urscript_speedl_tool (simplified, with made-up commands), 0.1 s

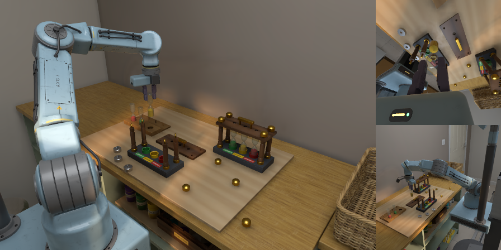R -139 387 1014, -1 100 0, 88 1 48, 23. Base. Camera 614, 0 45 89, 100 1 0

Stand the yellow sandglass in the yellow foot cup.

speedl(in_tool([-0.210, -0.064, -0.027, 0.00, 0.00, 0.00]), a=5)
rq_move(196)
set_base([0.000, 0.000, 0.00])
